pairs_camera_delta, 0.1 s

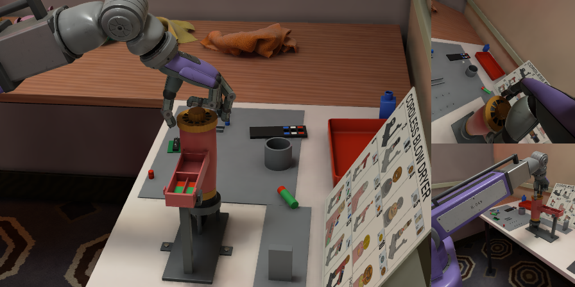R -31 -47 1234, 3 88 48, 96 -15 22, 76, tips 15 2 122, 24 93 122, 6 94 123, -9 31 77, -18 32 68. Base. Camera 795, -4 -87 -49

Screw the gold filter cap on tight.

position x=+0 y=-1 z=+0 rotation rx=-0.4 ry=-22.9 rz=-12.8 grip=-1 thumb thumb_x=+0 thumb_y=+0 thumb_z=+0 index index_x=+0 index_y=+1 index_z=+0 middle middle_x=+0 middle_y=+0 middle_z=+0 ring ring_x=+0 ring_y=+0 ring_z=+1 little little_x=+0 little_y=+0 little_z=+2 | base forward=+0 left=+0 turn_left=+0.0
